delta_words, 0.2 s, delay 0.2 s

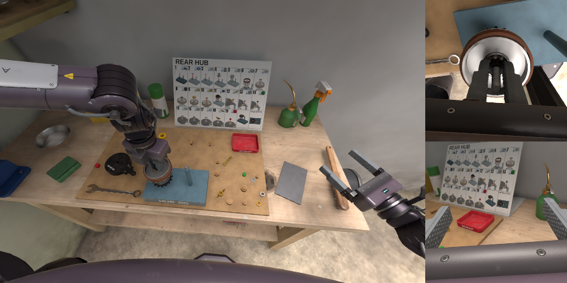R 358 408 258, -44 0 90, 90 0 44, 110. L -175 457 274, 0 100 0, 95 0 -32, 16. Base. Camera 622, 0 78 63, 100 0 0

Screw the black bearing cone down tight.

R right 0 L left 1 up 1 cw 48 close 8 B500500500
